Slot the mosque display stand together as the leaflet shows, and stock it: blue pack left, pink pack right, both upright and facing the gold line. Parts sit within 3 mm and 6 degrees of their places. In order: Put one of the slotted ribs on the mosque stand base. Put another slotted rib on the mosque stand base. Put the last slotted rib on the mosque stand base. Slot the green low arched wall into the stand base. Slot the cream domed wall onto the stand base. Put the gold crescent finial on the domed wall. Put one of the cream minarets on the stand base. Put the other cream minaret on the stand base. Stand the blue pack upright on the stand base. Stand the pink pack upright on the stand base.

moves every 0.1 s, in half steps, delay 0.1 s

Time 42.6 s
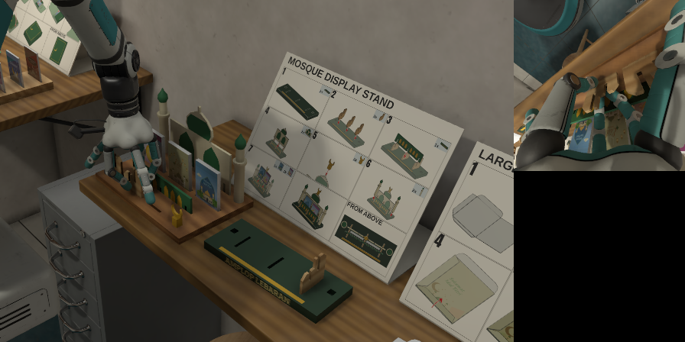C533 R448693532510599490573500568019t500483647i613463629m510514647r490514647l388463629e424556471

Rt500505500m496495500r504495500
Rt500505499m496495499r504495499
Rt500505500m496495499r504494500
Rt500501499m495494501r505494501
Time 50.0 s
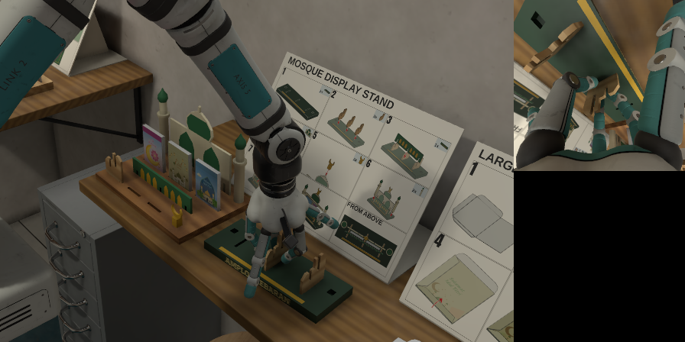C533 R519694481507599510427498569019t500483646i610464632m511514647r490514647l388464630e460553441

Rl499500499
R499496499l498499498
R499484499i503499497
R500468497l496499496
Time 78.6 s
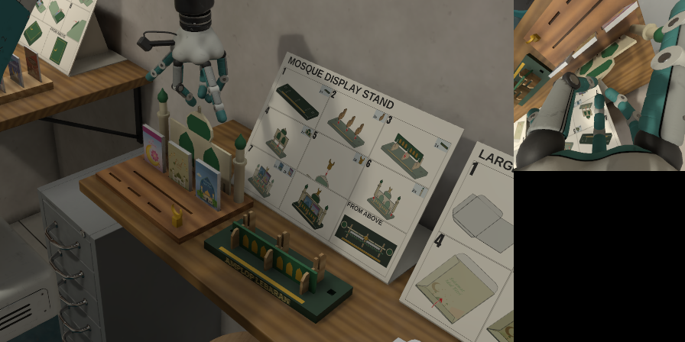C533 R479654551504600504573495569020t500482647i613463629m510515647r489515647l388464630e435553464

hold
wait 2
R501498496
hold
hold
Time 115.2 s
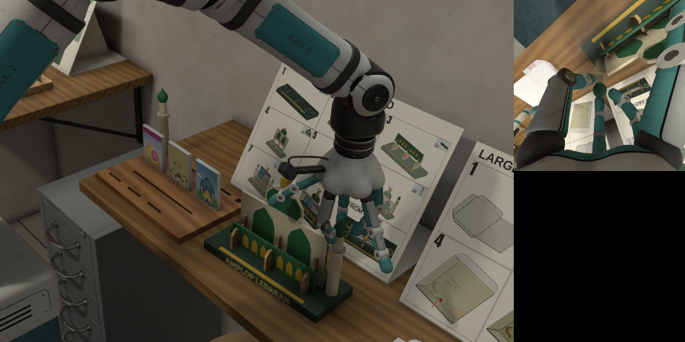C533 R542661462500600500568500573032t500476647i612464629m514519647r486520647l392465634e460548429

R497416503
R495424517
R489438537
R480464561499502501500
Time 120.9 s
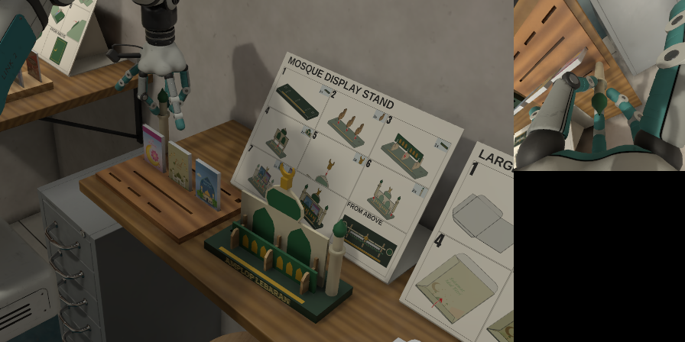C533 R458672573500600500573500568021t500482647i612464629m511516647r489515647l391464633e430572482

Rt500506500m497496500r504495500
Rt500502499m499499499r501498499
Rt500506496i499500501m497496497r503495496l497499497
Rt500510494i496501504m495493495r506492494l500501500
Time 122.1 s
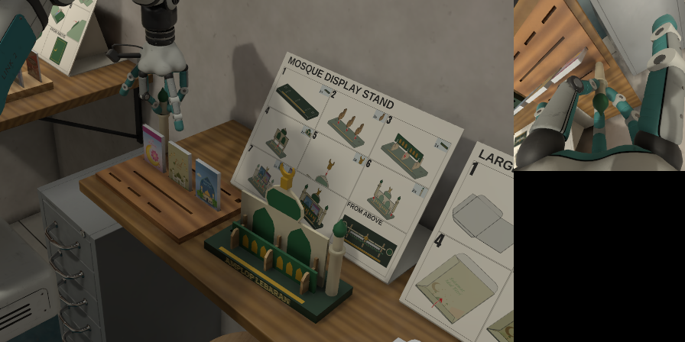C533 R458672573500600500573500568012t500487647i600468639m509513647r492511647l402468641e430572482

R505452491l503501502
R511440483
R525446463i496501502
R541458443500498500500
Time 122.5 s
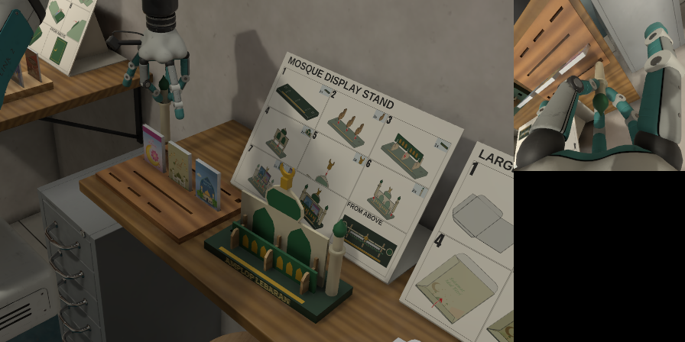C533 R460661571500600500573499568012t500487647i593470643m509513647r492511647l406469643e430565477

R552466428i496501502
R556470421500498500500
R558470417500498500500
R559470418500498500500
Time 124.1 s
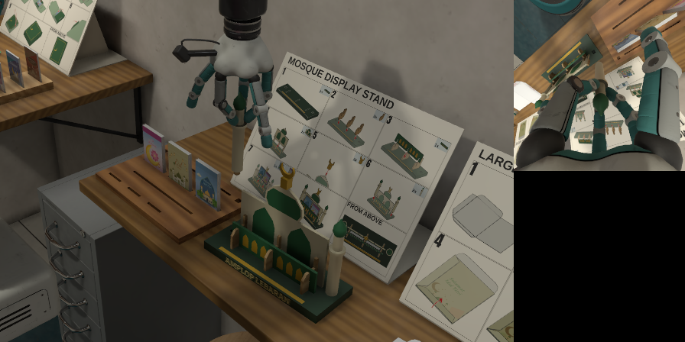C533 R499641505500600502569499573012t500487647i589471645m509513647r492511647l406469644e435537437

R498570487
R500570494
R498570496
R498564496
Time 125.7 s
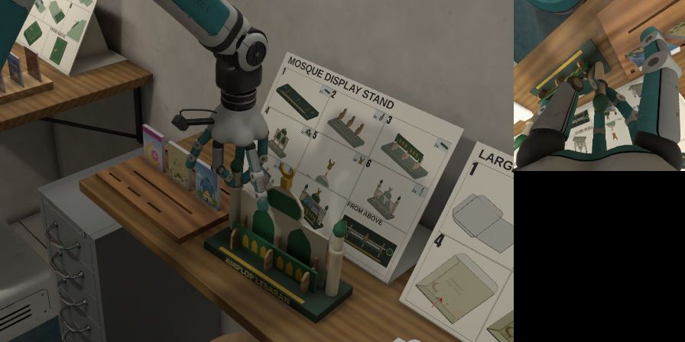C533 R499669502500600502568499573012t500487647i589471645m509513647r492511647l406470644e442543444

R500504497
R500504497t500510494m494491494
hold
R500500497
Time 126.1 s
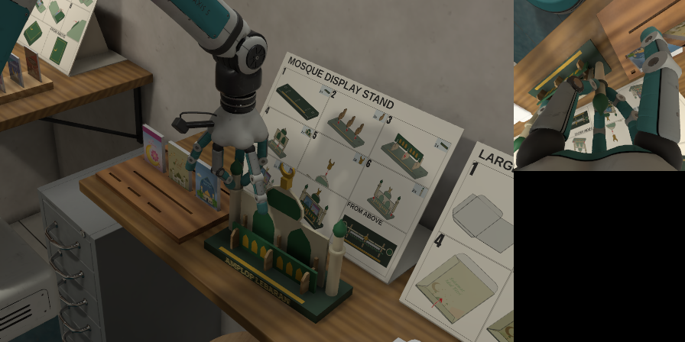C533 R499670502500600502568498573012t500487647i589471645m509512646r492511647l406469644e443544444

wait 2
R499500499
R499502499499500499500
R499506499
R501508499
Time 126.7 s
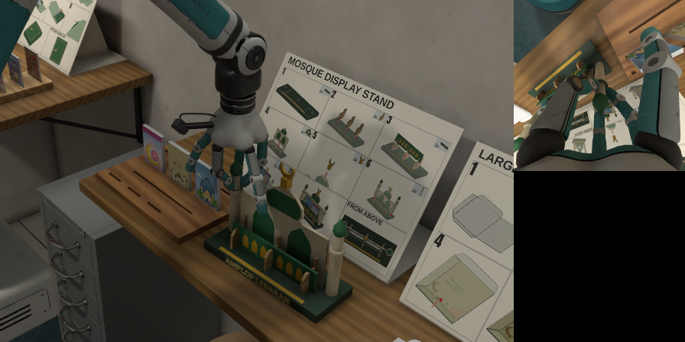C533 R499671502501600501568499573012t500487647i589471645m509512646r492511647l406469644e443544444

R500506497
R500500497t500508496m496494496r505494496
Rt500503499m499498499r502498499
Rt500499500m500501500r500501500
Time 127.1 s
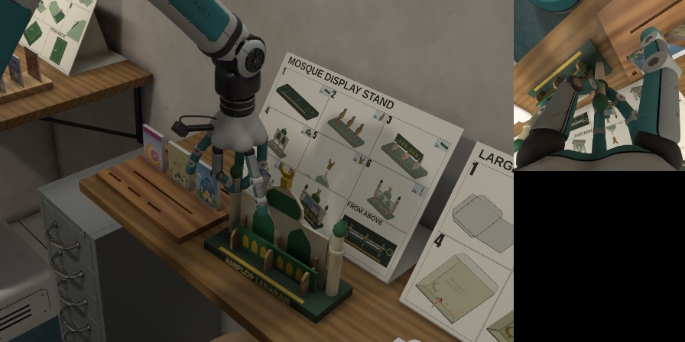C533 R499672502501600501568499573014t500486647i589471645m510513647r491512647l406469644e443544445

Rr499501500
Rt500499500m500501500
Rm501501500r499501500
Rt500497500m502502500r498502500
Rt500492499i508498496m504505499r496505499l494498496
Rt500491500i513496492m504506500r496506500l490497493
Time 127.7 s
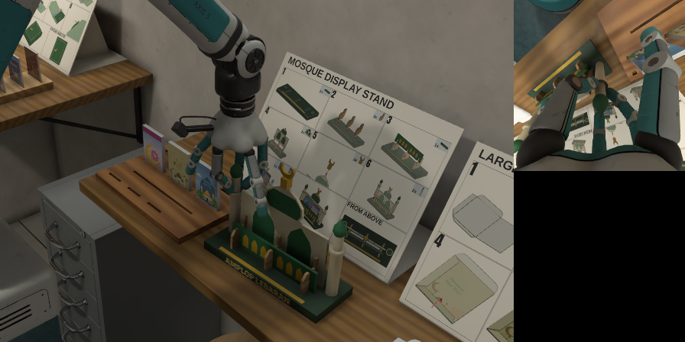C533 R499672502501600501568499573017t500484647i589471645m510515647r490513647l406469644e443544445

Rt500494500i515495491m503504500l486496490
Ri513496491r498503500l489496492
Ri511497491l491497493
Ri505499496l495498495
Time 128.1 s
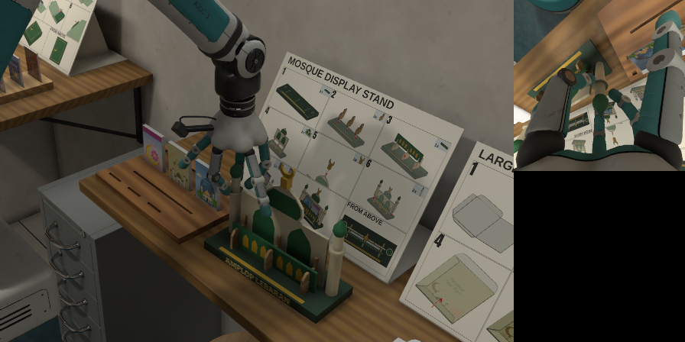C533 R499672502501600501568499573032t500476647i606466636m514519646r486519647l393465634e443544445

Ri507498493
Ri506498494
Ri504499496
Ri504498496l499500499
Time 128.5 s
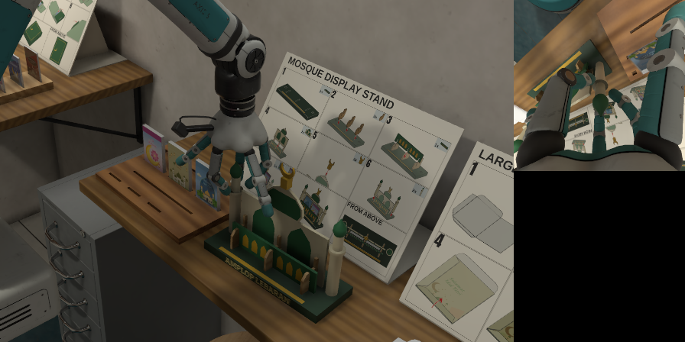C533 R499672502501600501568499573032t500476647i610465632m514520646r486519646l388464630e443544445

R500496497
R500486497
R500470497i502499498
R500446497
R500428497i501500499
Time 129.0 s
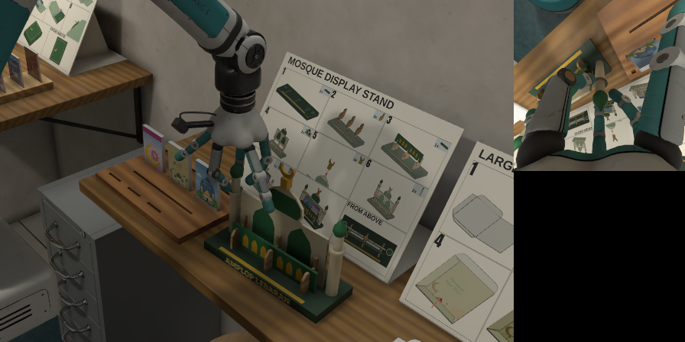C533 R499669502501600501568499573032t500476647i612463630m514520646r486519646l387464629e442543444

R499418499
R497416500499494501500t500498500m501501500r499502500
R493432507496476499500t500495500m503504500r497504500
R486456514493456496500t500492500m505507500r495507500
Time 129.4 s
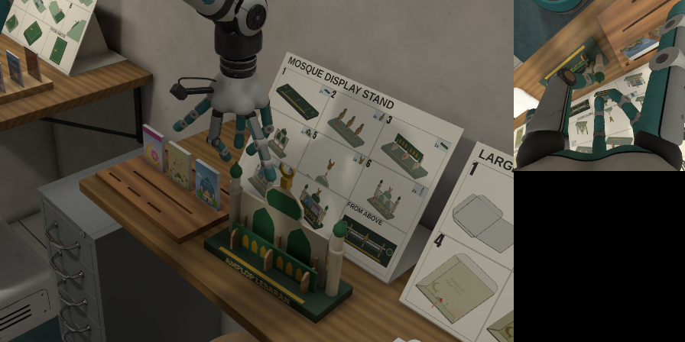C533 R499650502501600501565499576034t500475647i611464631m515520646r485520646l387464629e435538438

R482482522490446493500t500490500m506509500r494509500
R479502522491440492500t500489499m507509500r493509500
R479514522493438490500t500489499m507509500r493510500
R479518522494438489500t500489500m507509500r493510500
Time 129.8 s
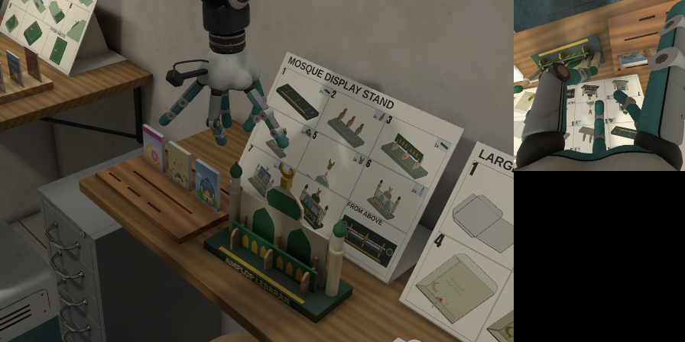C533 R495647507506600496534502594055t500464647i611464631m520528646r479528646l387464629e433538439

R476522522494436489500t500491500m506508500r494508500
R476522522497436489500
R478524520500436489500t500498500
R478522520501436487500
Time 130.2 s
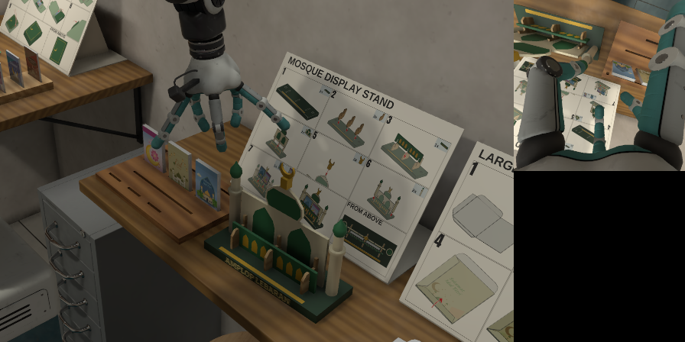C533 R490653513518598498480505598080t500452646i611464631m528538646r472539646l387464629e430538442

R479524522501438487500
R481526520503440489500
R481532517505440489500
R482538516507442490500
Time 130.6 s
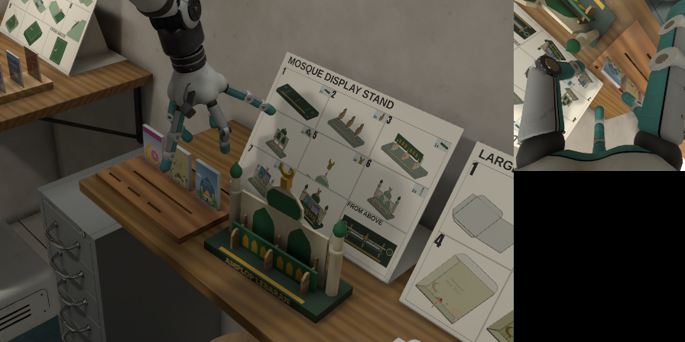C533 R486659518525596510437508577080t500452646i611464631m528539646r472539646l387464629e428537442

R483548514505450491500
R486554512504460493500
R492548506504476496500
R496534502504490498500
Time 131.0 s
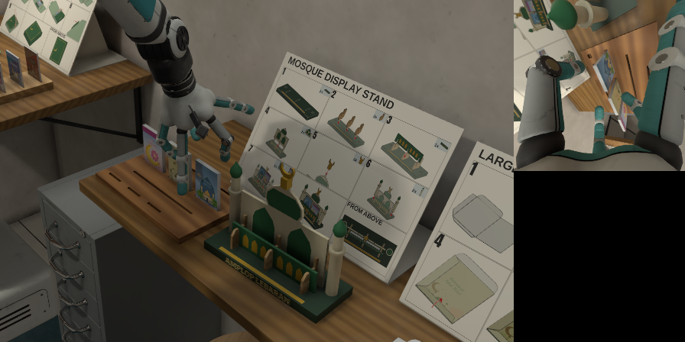C533 R483669522525594521416511553080t500452646i611464631m528539646r471539646l387464629e429539445

R500516497
R500502497
hold
hold
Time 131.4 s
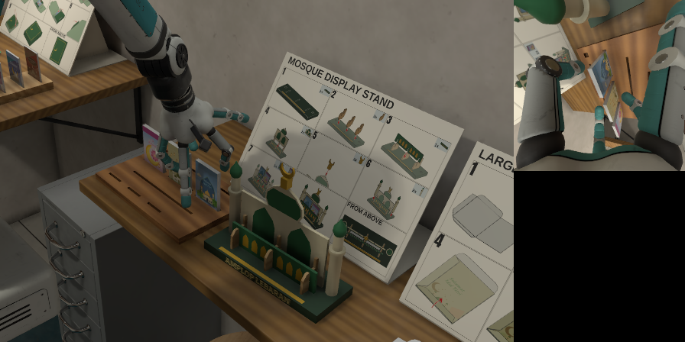C533 R482673522525594524414511550080t500452646i611464631m528539646r471539646l387464629e431541447

R500508497
R500520497
R498526496
R498524496501500501500
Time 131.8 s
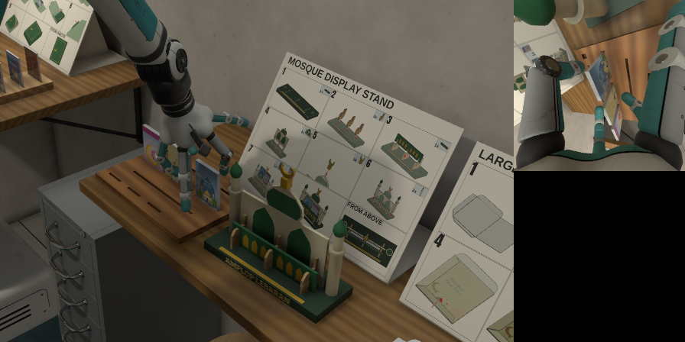C533 R482677522525594524414511550080t500452646i611464631m528539646r471539646l387464629e432541449

R498514496
hold
R500498497
Rt500501500m499499500r501500500
Rt500505500m497496500r503497500
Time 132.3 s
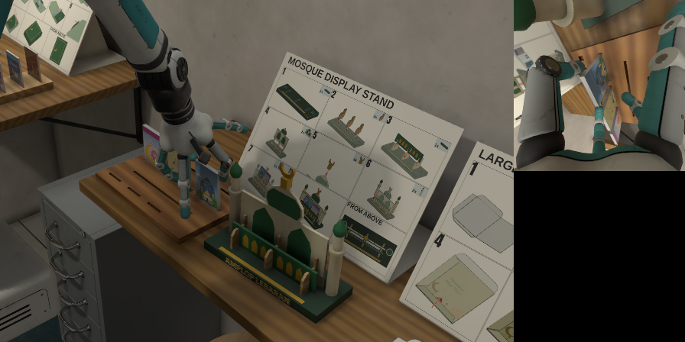C533 R482679522525594524414510550080t500452646i611464631m528539646r471538646l387464629e433543450

Rt500508500m495493500r505494500
Rt500504500m497496500r503497500
Rt500499500m497496500r499501500
Rt500502500m499500500r501499500
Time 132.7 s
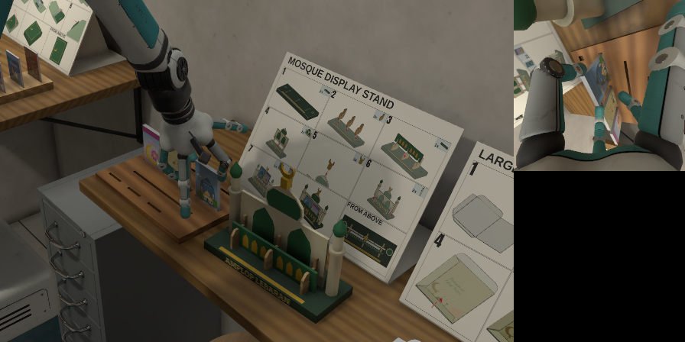C533 R482679522525594524414510550072t500455647i611464631m524533646r473537647l387464629e433543450

Rt500506499i500500499m498498499r503496499l502500502
Rt500510498i497501502m497496499r505493499l504501504
Rt500510497i494502505m497495498r505491498l506502505
Ri495502504m497495499r505490498l506502505
Ri496501503r506489497l506502505
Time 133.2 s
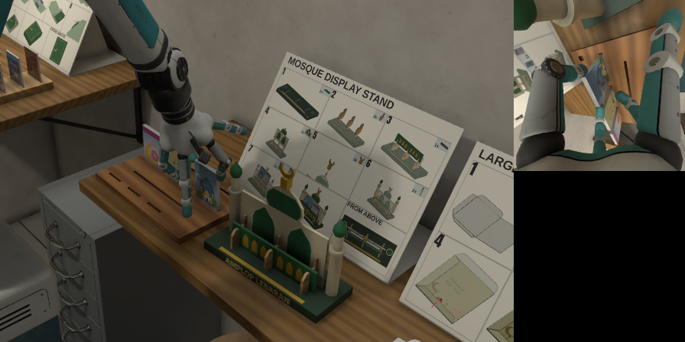C533 R482679522525594524414510550065t500459646i603467638m521528645r474538647l393465634e433543450

Rt500508498l506502505
Ri499500500l506502504
R500496497l506502504
R500484497r505489498l506502504
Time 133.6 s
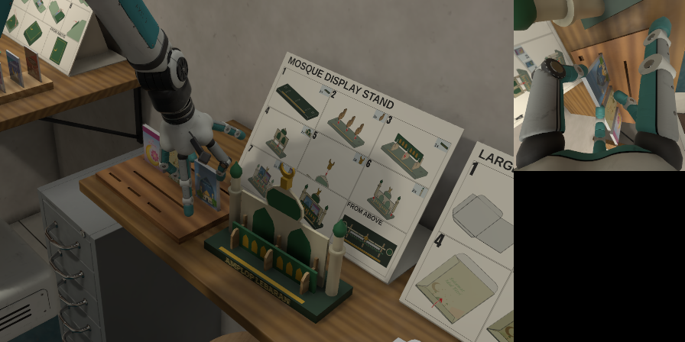C533 R482679522525594524414510550064t500459646i597468642m520527645r475538647l400467639e433543450

R500468497l507502504
R500444494l507502504
R497426492
R491426478l504501502
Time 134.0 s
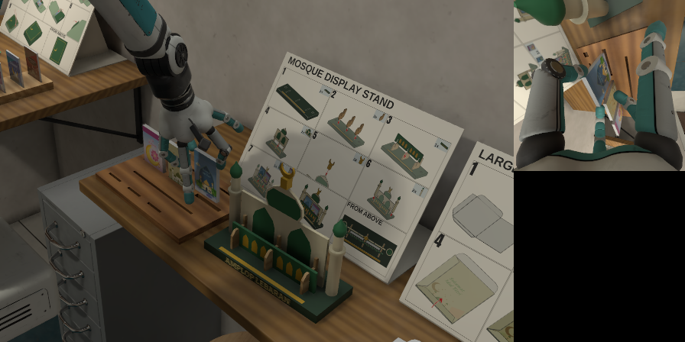C533 R482670522525594524414510550064t500459646i595469643m520527645r475538647l407470643e430540446

R484438459500498500500
R477460437
R478482418500498500500r505488497l502501501
R502494408501496499500
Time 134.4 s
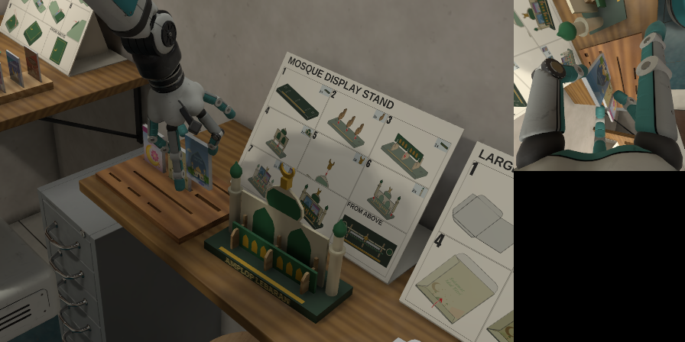C533 R478659509525594525413510549064t500459646i595469643m520527645r475538647l410470645e421532430

R529496406501496499500
R553496410
R569496419501498499500
R575498428501496499500
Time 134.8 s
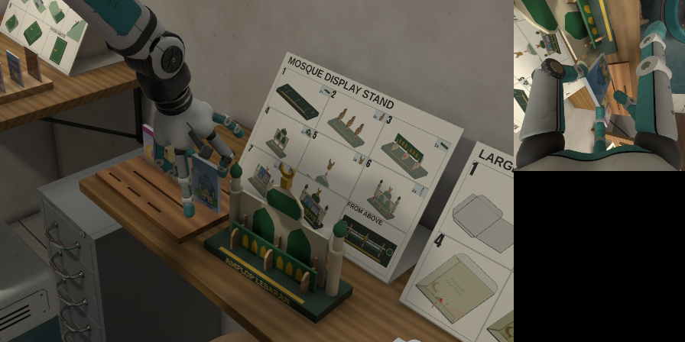C533 R486659492525593527412510547064t500459646i595469643m520527645r475538647l411471645e420530422

R574498432
R562498444500498500500
R547500459501498499500
R532508484501498496500
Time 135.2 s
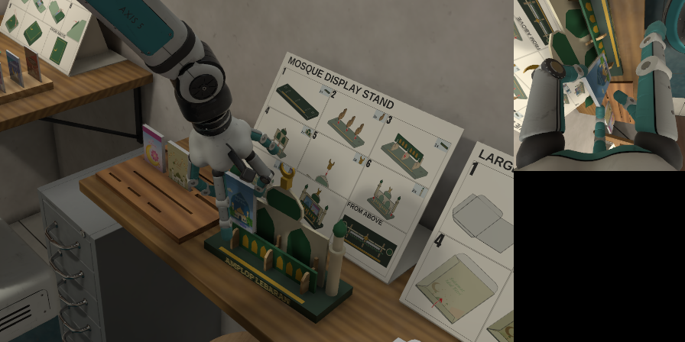C533 R501659479524593528411509545064t500459646i595469643m520527645r475538647l411471645e423531420

R521516504501500496500
R517520514503500497500
R514520514503500497500
R509510508
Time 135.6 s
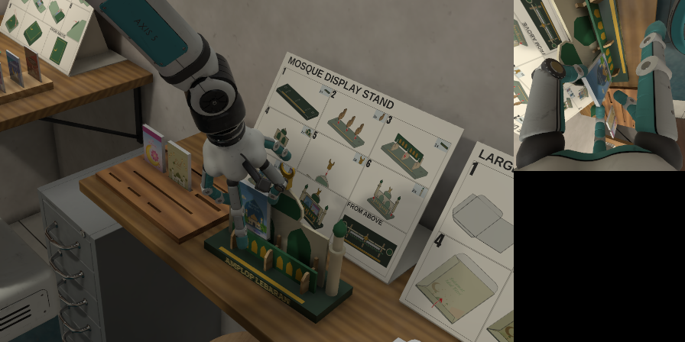C533 R506662480526592530411510545064t500459646i595469643m520527645r475538647l411471645e429532422

hold
hold
hold
hold
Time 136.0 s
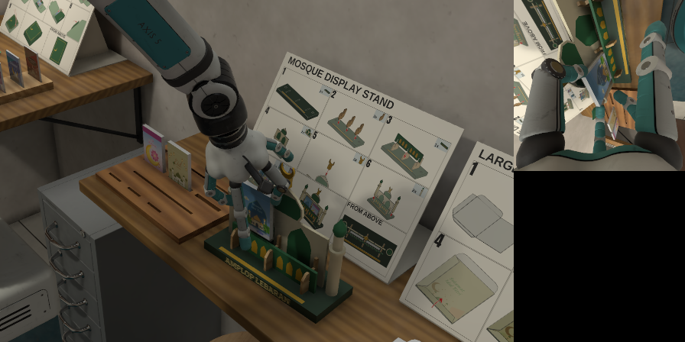C533 R506663481526592530411511545064t500459646i595469643m520527645r475538647l411471645e430533424

Rr504487497
hold
R499500499
hold
R499498499
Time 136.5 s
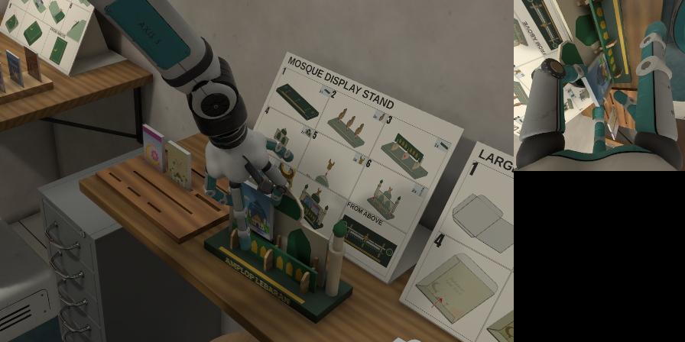C533 R506663481527592530411511545064t500459646i595469643m520527645r474537647l411471645e430533424

hold
hold
R500498497503498497500
R501500499
R504502501
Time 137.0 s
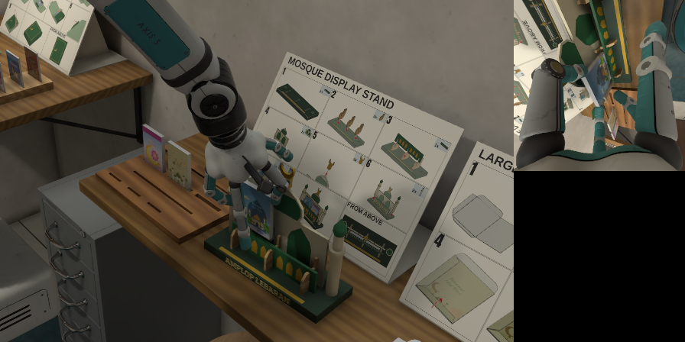C533 R506663481527591531411511544064t500459646i595469643m520527645r474537647l411471645e430533423

R506502506
R504504504
R501506501501500499500
R500508500
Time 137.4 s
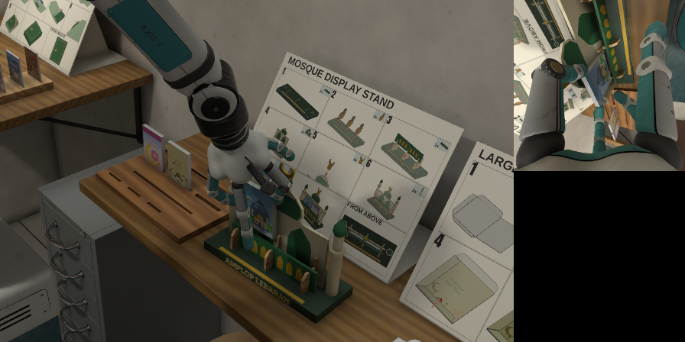C533 R507664482527591531411511544064t500459646i595469643m520527645r474537647l411471645e432533424

R499510499
R500510497
R500510497500500503500r506489497
R501506499
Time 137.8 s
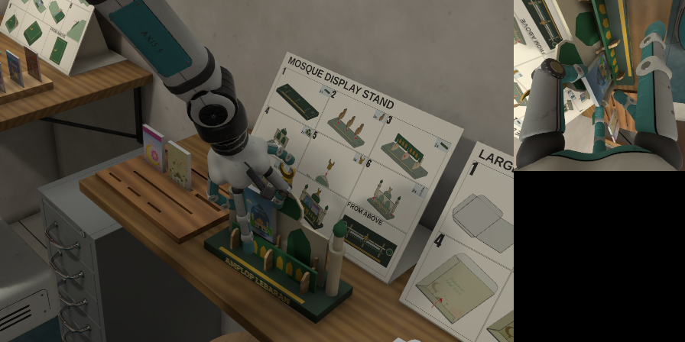C533 R508667483528591532411512544064t500459646i595469643m520527645r474537647l411471645e433534426

hold
hold
hold
R497504497
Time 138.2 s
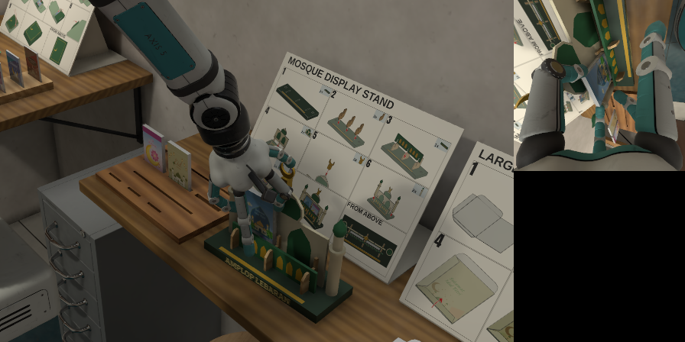C533 R508668483527591532411511544064t500459646i595469643m520527645r474537647l411471645e434534426

R499514499499502501500
R500522500
R501524501497500503500
R501522501496500504500
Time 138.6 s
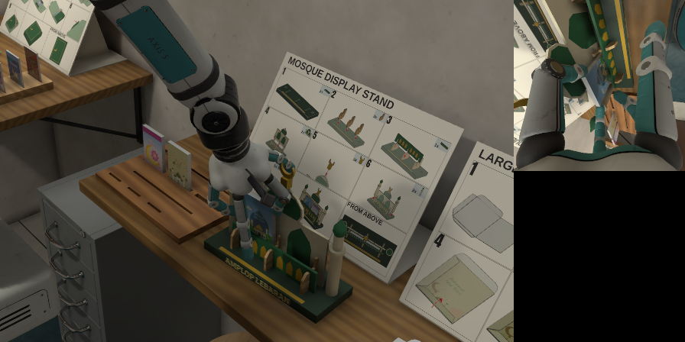C533 R508671483526591531411510545064t500459646i595469643m520527645r474538647l411471645e436535428

R503520500494500506500
R503516500494500503500
R501510499496500502500
R500502500
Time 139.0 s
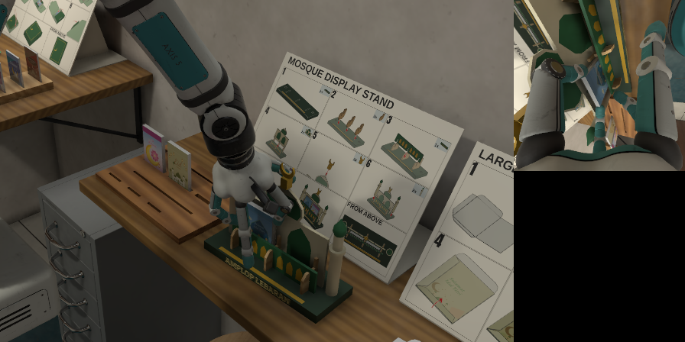C533 R508676483523593527411509544064t500459646i595469643m520527645r474538647l411471645e441538431

Rt500505499i504499498r504491498
Rt500502500i501500499r501497500
Rt500499500i499500500r500501500
Rm501501500
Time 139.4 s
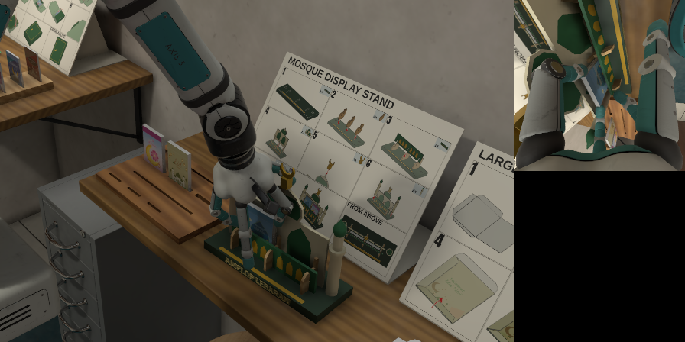C533 R508676484523594526411509544064t500458647i596469642m520527645r474538647l411471645e441538431

Ri497501502r499501500
Rt500499500i499500501m501502500
Rt500497500i501500500m503504501r498502500l496499498
Rt500496500i503499498m503505501r497503500
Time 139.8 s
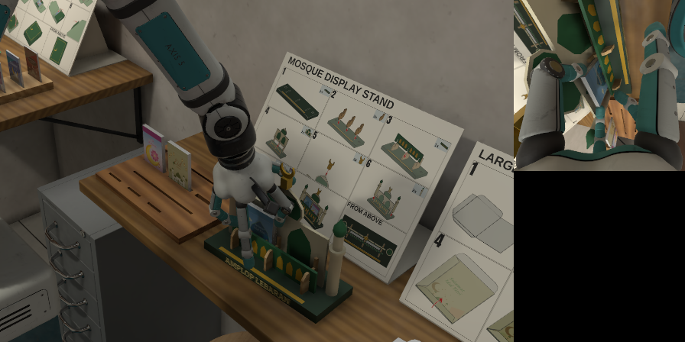C533 R508676484523594526411509544069t500456647i594469643m521529645r473540647l410471645e441538431

Ri506498496m503505501r498502500l494498497
Rt500499500i507498495m504506501r499499500l488496492
Ri512496491m504505501r501498500l487496492
Ri509497494m503504501r501497500l487496491
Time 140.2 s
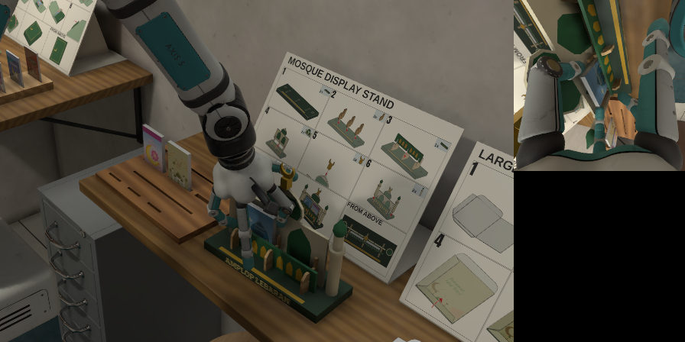C533 R508676484523594526411509544077t500453647i598468641m525534646r471541647l401468640e441538431

Ri512496490m502503500l490497492
Ri508498493l494498494
Ri507498494m501501500l496498496
hold
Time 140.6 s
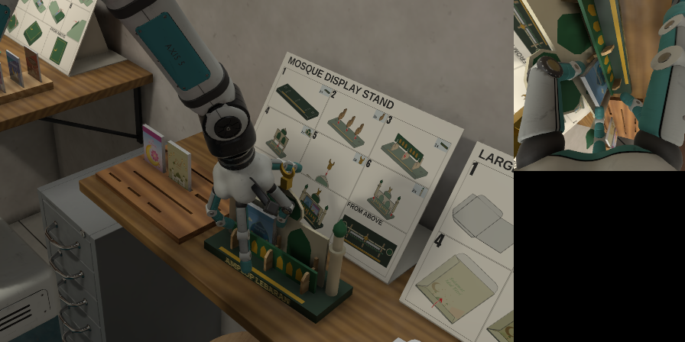C533 R508676484523594526411509544078t500453647i610464632m527538646r472539647l390464631e441538431

R497490494
R494480492
R490470487
R486468486
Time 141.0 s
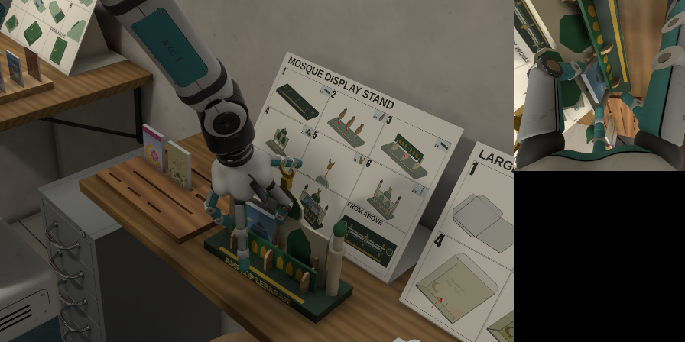C533 R507673482523594526411509544078t500453647i613463629m528538647r472539647l388463629e438536429

R480478492
R469490503
R449496518
R431500531500502500500
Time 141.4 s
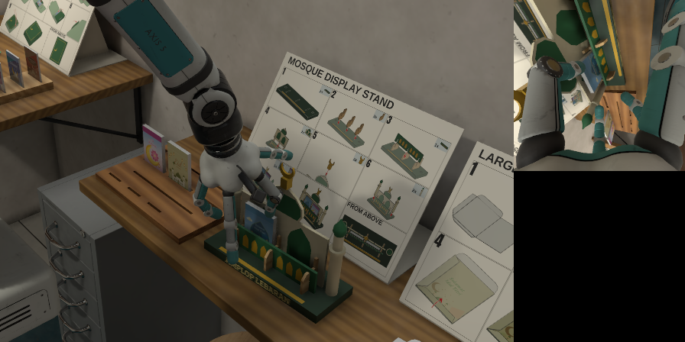C533 R500670483523594526411509544078t500453647i613463629m528538647r472539647l388463629e432534427

R425502550
R425502567500502500500
R428502578
R432504582l499500500
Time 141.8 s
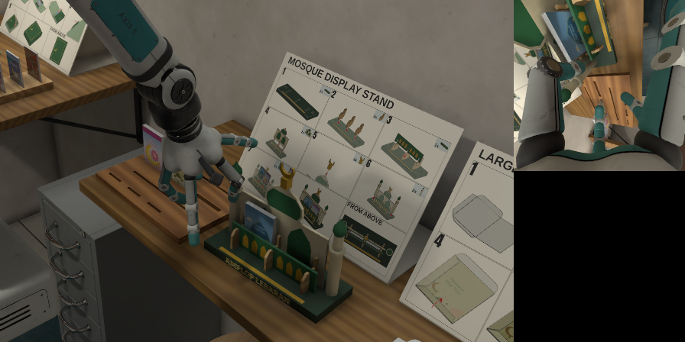C533 R485671495524594525412510546078t500453647i613463629m528538647r472539647l388463629e428533430

R435504582501502501500
R435502582501504501500
R437502583
R437504583499502501500
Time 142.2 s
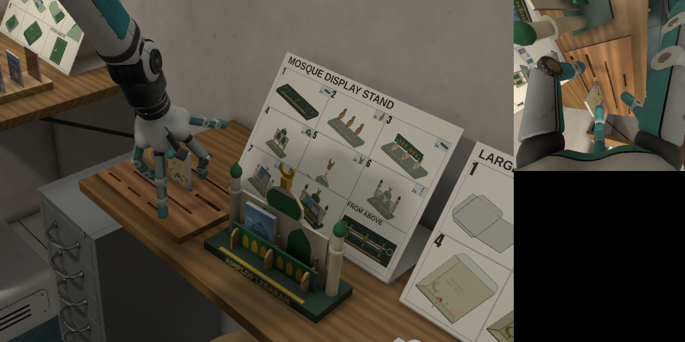C533 R471671514524594525412510547078t500453647i613463629m528538647r472539647l388463630e425535438

R440502583
R442502586
R447502587503502500500
R452502590
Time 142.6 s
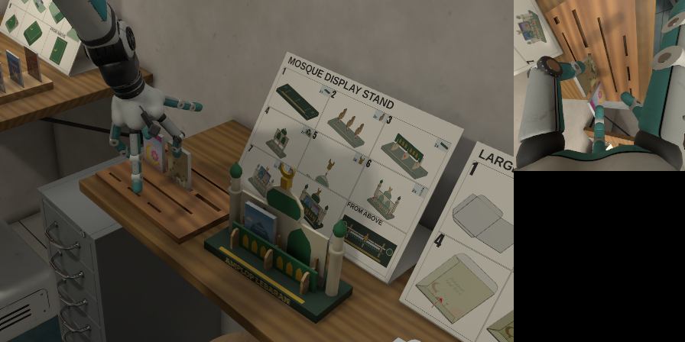C533 R458673533525594524413511548078t500453647i613463629m528538647r472539647l389464630e422539449

R466500587500502500500
R482500580
R491502558
R494500535
